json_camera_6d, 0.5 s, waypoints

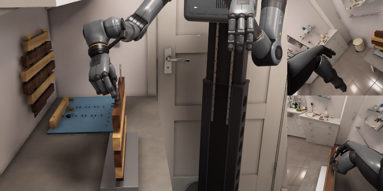R -87 -1 972, 40 88 26, -24 37 -90, 4, tips 16 33 123, 25 62 124, 6 44 67, -13 41 59. L 265 -154 919, 2 94 33, 23 -32 92, 96, tips 17 13 122, 29 -106 123, 6 -107 125, -18 -107 121. Camera 627, -2 -94 -33
{"right": {"position": [-0.087, -0.001, 0.972], "rotation": [0.885, -0.298, -0.359, -0.238, 0.374, -0.897], "gripper": 0.004, "thumb": [0.016, 0.033, 0.123], "index": [0.025, 0.062, 0.124], "middle": [0.006, 0.044, 0.067], "ring": [-0.013, 0.041, 0.059]}, "left": {"position": [0.265, -0.154, 0.919], "rotation": [-0.973, -0.059, 0.224, 0.231, -0.325, 0.917], "gripper": 0.096, "thumb": [0.017, 0.013, 0.122], "index": [0.029, -0.106, 0.123], "middle": [0.006, -0.107, 0.125], "ring": [-0.018, -0.107, 0.121]}}

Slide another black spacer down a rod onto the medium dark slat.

{"right": {"position": [-0.087, 0.012, 0.977], "rotation": [0.875, -0.318, -0.365, -0.237, 0.375, -0.896], "gripper": 0.009, "thumb": [0.017, 0.029, 0.123], "index": [0.025, 0.065, 0.125], "middle": [0.006, 0.044, 0.067], "ring": [-0.013, 0.041, 0.059]}, "left": {"position": [0.266, -0.154, 0.919], "rotation": [-0.973, -0.059, 0.224, 0.230, -0.325, 0.917], "gripper": 0.096, "thumb": [0.017, 0.013, 0.122], "index": [0.029, -0.106, 0.123], "middle": [0.006, -0.107, 0.125], "ring": [-0.018, -0.107, 0.121]}}
